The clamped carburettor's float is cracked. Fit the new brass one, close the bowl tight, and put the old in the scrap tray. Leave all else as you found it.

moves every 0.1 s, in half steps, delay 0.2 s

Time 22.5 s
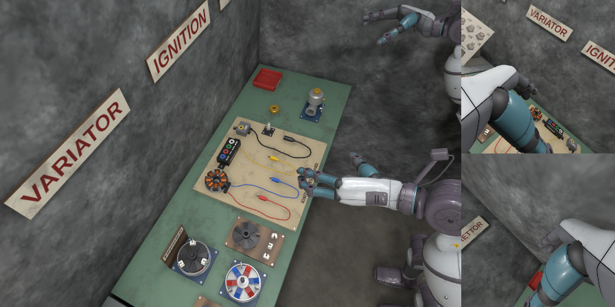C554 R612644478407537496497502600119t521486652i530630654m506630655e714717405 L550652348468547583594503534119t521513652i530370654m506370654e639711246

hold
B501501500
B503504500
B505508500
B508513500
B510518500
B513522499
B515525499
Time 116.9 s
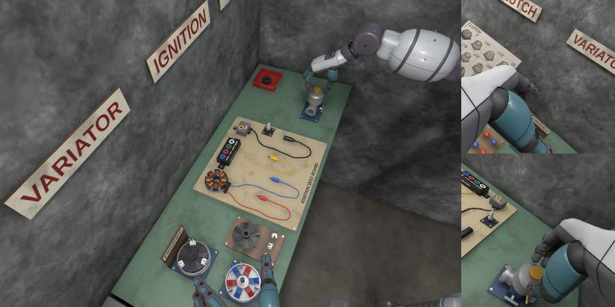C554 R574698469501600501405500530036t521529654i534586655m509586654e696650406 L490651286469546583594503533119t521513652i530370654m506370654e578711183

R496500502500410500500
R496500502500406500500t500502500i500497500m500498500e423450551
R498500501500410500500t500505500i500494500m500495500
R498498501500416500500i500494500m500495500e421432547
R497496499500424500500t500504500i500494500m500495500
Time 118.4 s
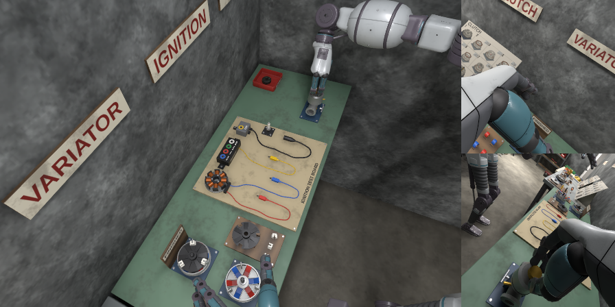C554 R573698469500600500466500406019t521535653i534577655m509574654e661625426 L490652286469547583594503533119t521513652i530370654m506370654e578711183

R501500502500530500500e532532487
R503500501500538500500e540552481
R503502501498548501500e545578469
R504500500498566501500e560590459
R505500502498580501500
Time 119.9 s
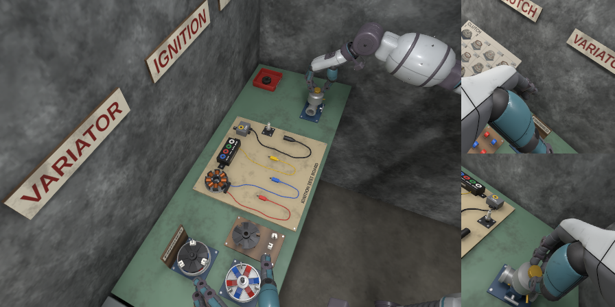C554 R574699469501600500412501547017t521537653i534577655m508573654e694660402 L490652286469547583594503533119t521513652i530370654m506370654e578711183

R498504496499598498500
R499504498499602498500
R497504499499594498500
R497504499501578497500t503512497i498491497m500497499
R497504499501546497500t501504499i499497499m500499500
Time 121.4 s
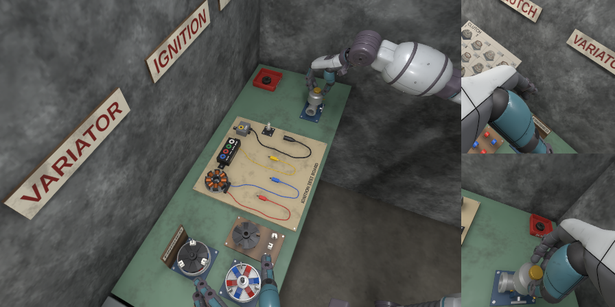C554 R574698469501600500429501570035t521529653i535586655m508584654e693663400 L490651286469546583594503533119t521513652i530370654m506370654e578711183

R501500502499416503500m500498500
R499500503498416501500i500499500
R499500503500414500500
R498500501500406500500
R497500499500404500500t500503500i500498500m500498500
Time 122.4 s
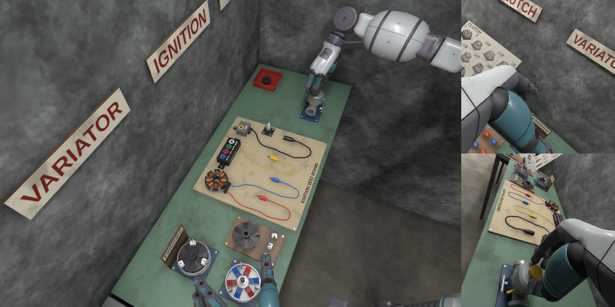C554 R574699469499600501433500426027t522534653i534582655m509582654e672640420 L490651286469547583594503534119t521513652i530370654m506370654e578711183

R503498501499466498500t500499500i500494500m500495500e462458518
R503500501501486497500i500499499m500495500
Rt500506499i499496499m500499499
Rt501513497i498494498m500497498
R503500501499502498500t501518495i498491497m499494496
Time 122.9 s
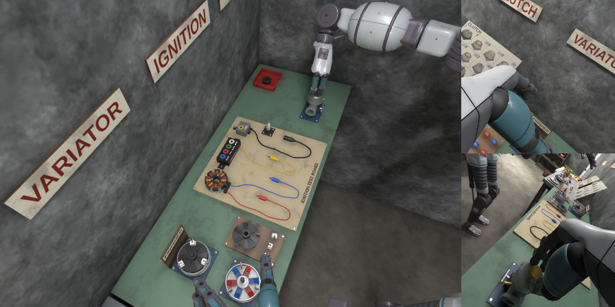C554 R574699469499600500466500406022t521534654i534578655m509575655e661629425 L490652286469547583594503534119t521513652i530370654m506370654e578711183

R501500502497518499500i499490497m499493497e514520492
R502500499498538501500i499490497e537552480
R504500498500554500500t502510498i499492498m500496499e548582467
R504500500499570498500t502511497i498493498e560588456
R503500501497584499500t503514497i498492498m500495498
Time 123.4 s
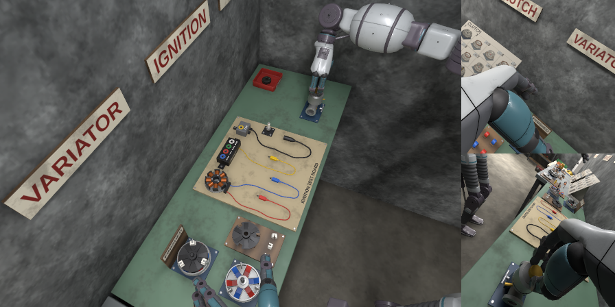C554 R574699469500600500455500411018t520538653i535577655m508575653e664634423 L490652286469547583594503533119t521513652i530370654m506370654e578711183

R503500501498596501500t504516495i498491497m500494497
R504500498500602500500t504516496
R504500498500600500500t503515496i498490497m500494498e571566437
R502500499498594501500
R502500499499590503500
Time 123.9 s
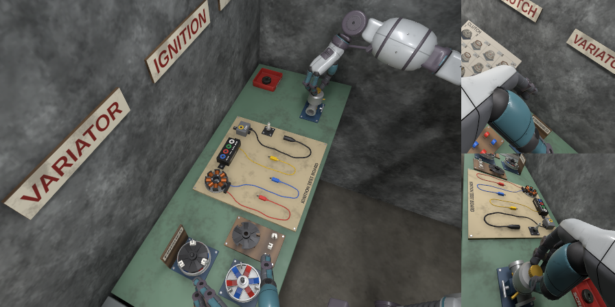C554 R574699469501600500405501468018t521538653i534578655m509575654e682653411 L490652286469546583594503533119t521513652i530370654m506370654e578711183

R501500497500588500500e533540460
R501500497500588500500
R499502498500590500500
R499502498500590500500
R497504499499594498500
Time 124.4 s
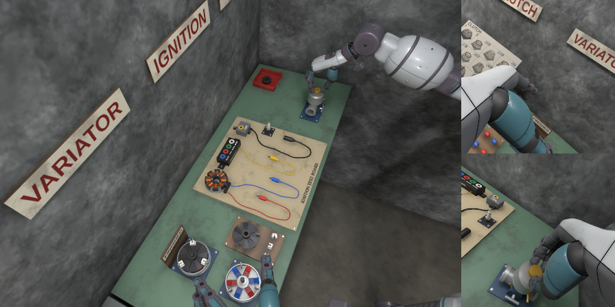C554 R574699469501600499412501548018t521539653i534578655m509575654e692665400 L490652286469547583594502533119t521513652i530370654m506370654e578711183

R497504499499600498500
R496504500499602498500
R496504502501592497500e429510520
R496504502500572496500t501510497i499493498m500497499
R498504501501540497500t501503500i500499500m500499500
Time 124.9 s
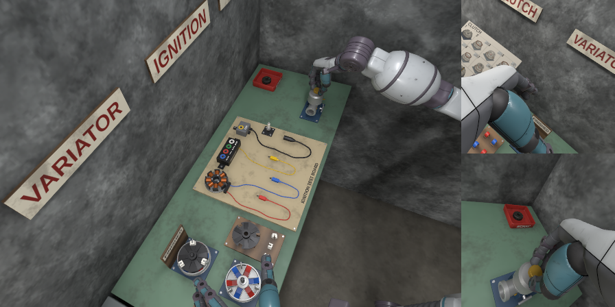C554 R574698469499600499480500598018t521538653i534577655m509574654e682674397 L490652286469547583594503534119t521513652i530370654m506370654e578711183

R498504501499504498500t501501500i500502500m500501500
R498502501499466498500t502501500m500502500
R500502500500434500500t501501499i500502500e562476496
R500500500503410501500t501500499i500502500m500502500
R502498499501398502500t500498499i500504500m500504500
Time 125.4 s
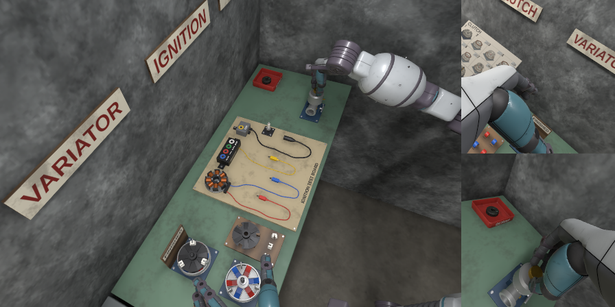C554 R573698469500600500503500600021t521535654i534578655m509575654e676674400 L490652286469547583594503533119t521513652i530370654m506370654e578711183

R501496502502398504500t500494500i500507500m500510500
R501496502502404504500m500510501
R501498502502410504500t500497501m500506501
R498498501499414503500m500501500
R498498501499414503500t500501500i499500500m500499500
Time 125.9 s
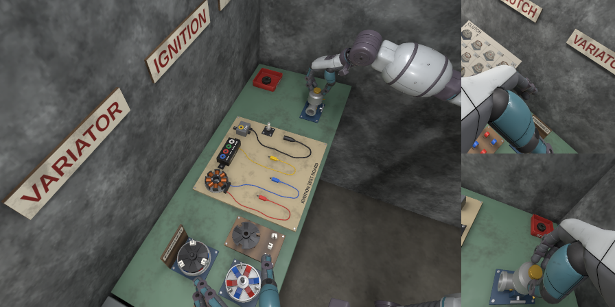C554 R574698469501600501427500568034t522531653i534585655m509585654e692665399 L490652286469546583594503533119t521513652i530370654m506370654e578711183

R499498503499412503500
R499500503499412503500
R498500501501408502500
R497500499500404500500
R496498500500402500500t500503500i500495500m500497500
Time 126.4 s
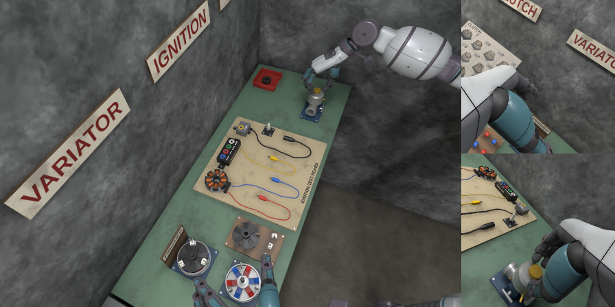C554 R574699469500600501400500496035t522531653i533586655m509586654e689655407 L490652286469547583594503533119t521513652i530370654m506370654e578711183

R496498500500406500500t500505500i500494500m500495500
R498498501500412500500i500494500
R498498501500424500500t500504500i500494500m500495500e425434543
R498498501502434499500t500504500i500494500m500495500e436428537
R500498500501452497500t500499500i500498500m500495500e452440526
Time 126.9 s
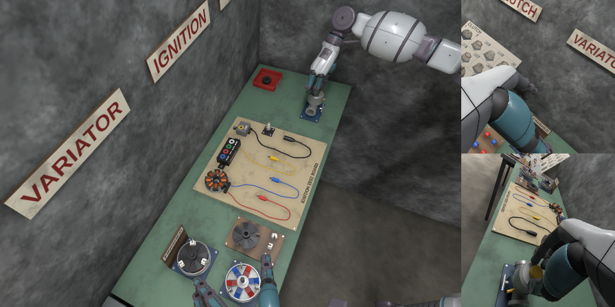C554 R574699469499600500436500423026t522535653i533580655m509582654e670642419 L490652286469547583594503534119t521513652i530370654m506370654e578711183

R501496502i500499499m500495500
R503500501499494498500m500495500
Rt500507499i499494499m500498499
Rt501514497i499491498m500496497
Rt501518495i499489497m500493496
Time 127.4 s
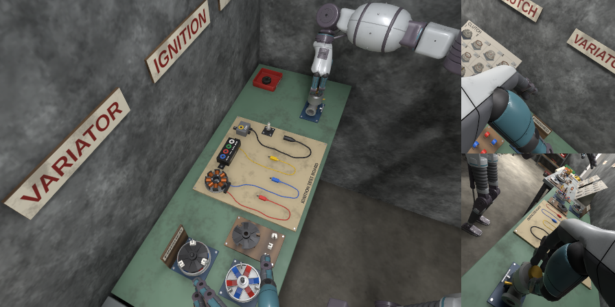C554 R574698469500600500466500406022t522534653i534578655m509576655e661631425 L490652286469547583594503533119t521513652i530370654m506370654e578711183

R500500500500514500500e513512495
R500502500500536500500i498489497m500492497e533544482
R502502499498556501500e549570469
R503502501498572501500e562578460
R503502501498582501500
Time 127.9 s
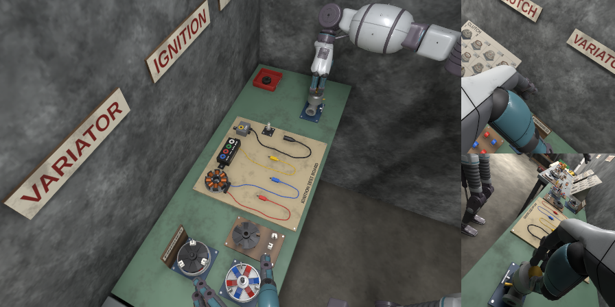C554 R574698469500600500456500410017t521538653i534576655m509576654e664635423 L490652286469547583594503533119t521513652i530370654m506370654e578711183

R503502501500592500500
R503502501498600501500
R503502501498602501500
R503502501498598501500t504516496m499493497e553572438
R503502501500592500500e533576439
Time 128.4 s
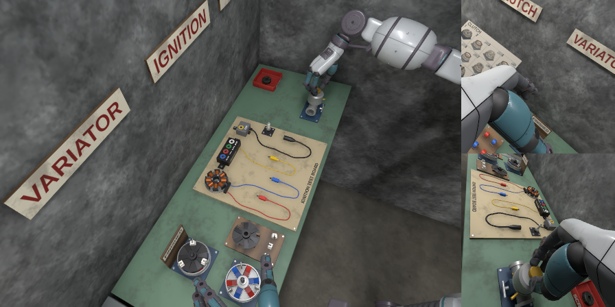C554 R574699469501600500406501465017t521538653i534576655m509576654e682652411 L490652286469546583594503533119t521513652i530370654m506370654e578711182

R502504499501590502500
R502504499500590500500
R502504499500590500500
R500506500500592500500e480544476
R498506501499598498500t502514496i498488496
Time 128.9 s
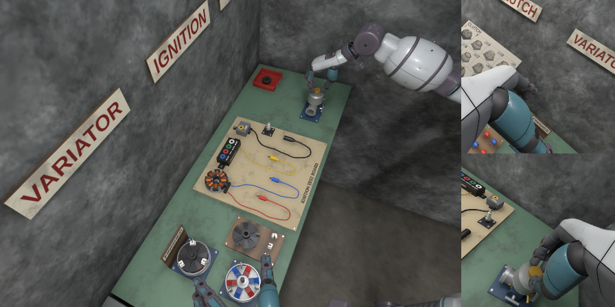C554 R574698469500600499412501548017t522539653i534577656m508576654e691667399 L490652286469547583594503533119t521513652i530370654m506370654e578711183

R498506501499604498500
R498506501501602497500e431524510
R498506501500590496500e431510519
R498506501500568496500t501510498i498493498m500497499
R499506503501538497500t500502500i500499500m500499500
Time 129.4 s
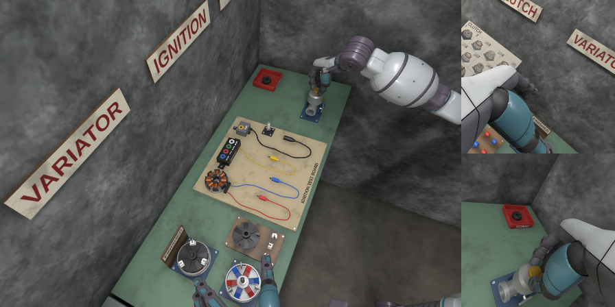C554 R574698469499600499481500598017t522538653i535576655m508574653e680677396 L490652286469547583594503534119t521513652i530370654m506370654e578711183

R498506501501502497500t501500500i500501500m500501500
R500504500501464497500i500502500m500501500e537484501
R500504500500432500500t501501499i500502500m500502500
R502500499501408502500t500500499i500502500
R503498501501398502500t499497499i500504500m500505500
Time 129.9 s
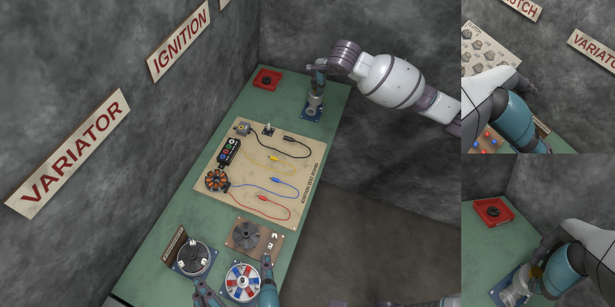C554 R573698469500600500502500600020t522535654i535577655m508575654e675676398 L490652286469547583594503533119t521513652i530370654m506370654e578711183

R501496502502398504500t499493500i499510499m500510500e563458503
R500498500502404504500t499494500i499510499
R500498500502408504500t499498501i499505500m501505501
R498498501499410503500i500499500
R499498503499412503500
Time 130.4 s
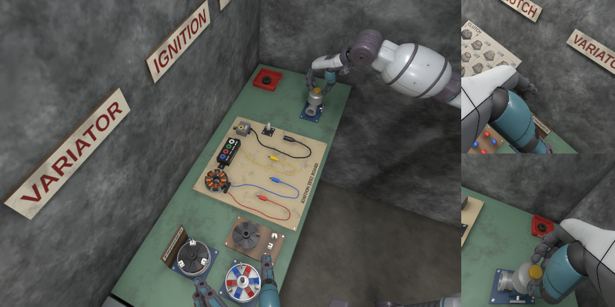C554 R574698469501600500426501567035t522530653i534587654m508585654e691667398 L490652286469547583594503533119t521513652i530370654m506370654e578711183

R499498503499412503500
R498500501501410502500
R496498502501406502500
R496500502500400500500t500503500i500499500m500499500
R496498500500398500500t500506500i500496500m500495500
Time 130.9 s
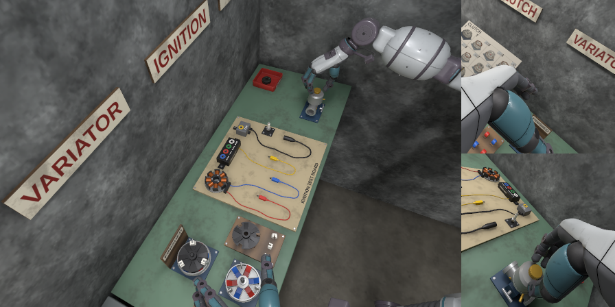C554 R574699469500600501400500493035t521530654i534586655m509586655e688657407 L490652286469547583594503533119t521513652i530370654m506370654e578711183

R496498500500402500500t500506500i500495500m500495500
R498498501500412500500t500506500i500495500m500495500
R498498501500426500500t500505500i500495500m500495500e428436539
R498498501500438500500t500500499i500495500m500495500e442434531
R500496500501462497500i500495500m500494500
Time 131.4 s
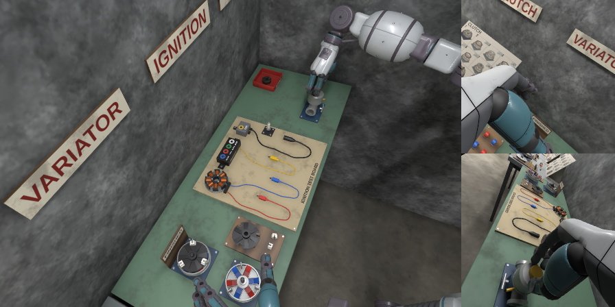C554 R574699469499600500441500419025t521536654i534581655m509581655e668642420 L490652286469547583594503534119t521513652i530370654m506370654e578711183

Ri499500500m500498500e485476510
Rt500509499i499497499m500498499
Rt501516497i499495498m499496498
R501500502498504501500i499494498
R500500500498524501500m500495497e521536484
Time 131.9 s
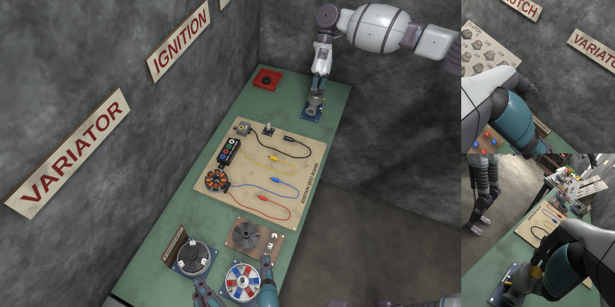C554 R574699469500600500466500406021t521536653i534578655m509576655e660633424 L490652286469547583594503533119t521513652i530370654m506370654e578711183

R502502499500548500500i499493498m500494497e542564473
R504502498500570500500t501514496i499492498e561584458
R502502499498584501500t502516495m500493497
R503500501498592501500t503517495i499492498
R503500501498598501500
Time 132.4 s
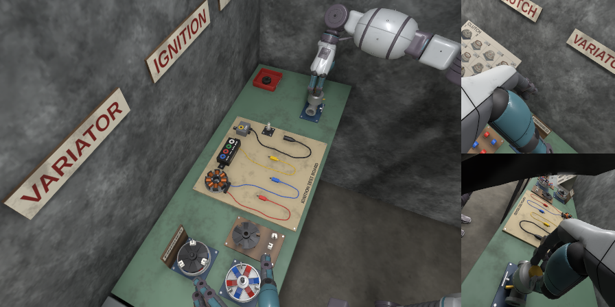C554 R574699469501600500440501420018t521538653i534577654m509576654e668643419 L490652286469547583594503533119t521513652i530370654m506370654e578711183

R502500499498602501500
R502500499498598501500i498492497
R502500499501592502500
R500502500501588502500
R500502500500588500500
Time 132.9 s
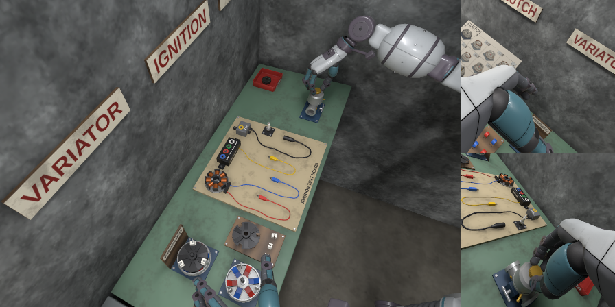C554 R574699469501600499400501495017t521539653i534577655m509577654e686659406 L490652286469546583594503533119t521513652i530370654m506370654e578711183

R500502500500588500500e506540469
R498504501500590500500
R497504499500592500500
R498504501499598498500
R496506502499602498500
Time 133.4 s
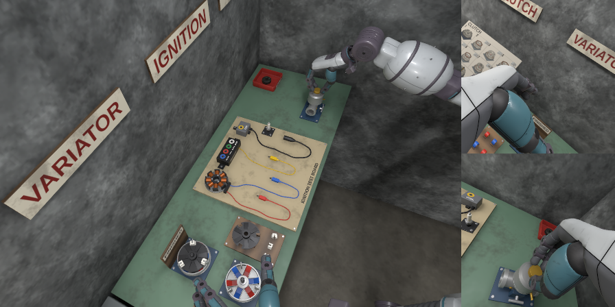C554 R574698469500600499427501569017t521539653i534578654m509576654e691668398 L490652286469547583594503533119t521513652i530370654m506370654e578711183

R496506502501596497500e434512520
R497506504501582497500t503514496i498493498m499494498
R499506503500552496500t502506498i499497499m500498499
Rt500501500i500501500m500501500
R499504503501480497500t501500500e520486503
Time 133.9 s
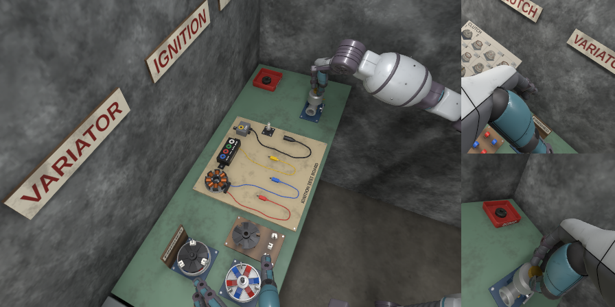C554 R573698469499600500504500600018t521538653i534577654m509576654e676674399 L490652286469547583594503534119t521513652i530370654m506370654e578711183

R501502502500446500500t501501500i501502500m500502500
R503500501500418500500t501501499i500502500
R503502501500400500500t500500499i500503500m500503500e578470490
R503498501501396502500t499495499i500506500m500507500
R501498502502400504500t499493500i500507500m500507500
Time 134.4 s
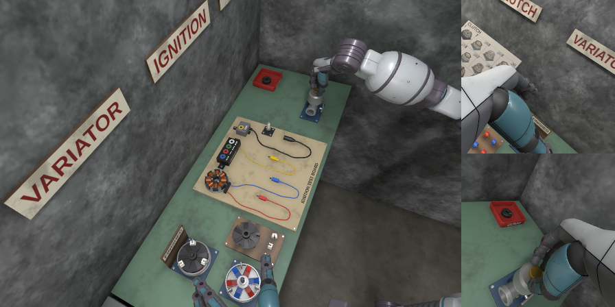C554 R573698469501600500480500598022t522535653i534579654m509578654e682672399 L490652286469547583594503533119t521513652i530370654m506370654e578711183

R500496500502406504500t500495501i500504501m500505501
R501496502500412504500
R499496503500414504500t500501500
R499498503499412503500t500501500
R499498503501412502500
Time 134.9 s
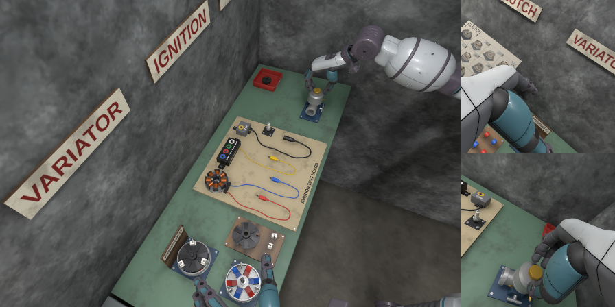C554 R574698469501600501412501548036t521529653i534586655m509585655e693661401 L490652286469546583594503533119t521513652i530370654m506370654e578711183

R496498502501410502500
R496500502501404502500
R496498502498400501500t500503500i500496500m500497500
R496498502500404500500t500506500i500494500m500495500
R496498502500408500500i500493500m500494500e418430551
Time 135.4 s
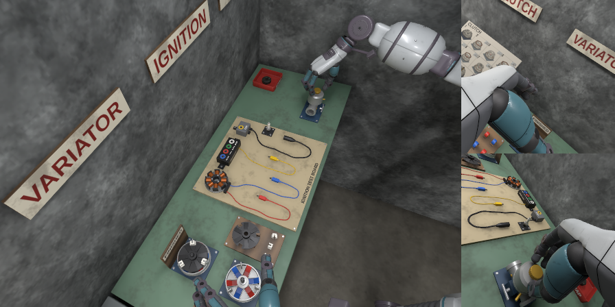C554 R574699469500600501405501470035t521530653i534585655m509585655e684652411 L490652286469547583594503534119t521513652i530370654m506370654e578711183

R498498501500418500500t500505500i500493500m500494500
R498496501500430500500t500505500i500493500m500494500e433432536
R498496501500444500500t500500499i499498500m500494500e445434529
R501496502500466500500t500504499i499496499m500499499
Rt500511497i499493497m500497498
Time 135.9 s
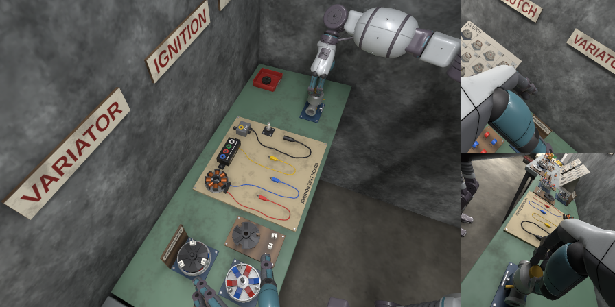C554 R574699469500600500453500412021t522536654i534577656m509577655e665637422 L490652286469547583594503534119t521513652i530370654m506370654e578711183

Rt501517496i499489497m499495497
Rt501515496i498491497
R500498500500506500500t501511497i498493498m500496498
R500500500500526500500i498492497e525522491
R500500500500546500500e542554477
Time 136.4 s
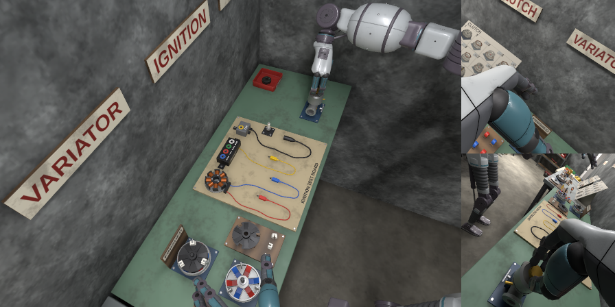C554 R574699469500600500466500406018t521538653i535577655m508576654e661632424 L490652286469547583594503533119t521513652i530370654m506370654e578711183

R502500499498562501500t502511497e553578464
R503500501498576501500t502513497m500495498
R503500501498588501500t502514496
R503498501498596501500t503515496i498491497m499494498
R503498501498600501500t503515496i498490497m499493497
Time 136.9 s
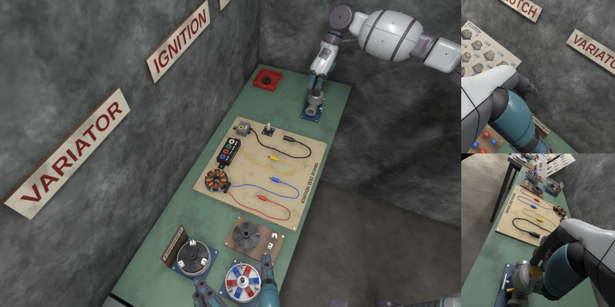C554 R574699469500600500429500429018t521538653i534576655m509576654e672645418 L490651286469547583594503533119t521513652i530370654m506370654e578711183

R500500500498598501500e563562441
R500502500500594500500i498489497e540572440
R500508500500590500500t501509497i498491497m500494498
R500510500500588500500t500503499i499496499m500497499e519552456
R502512499500588500500e506546465
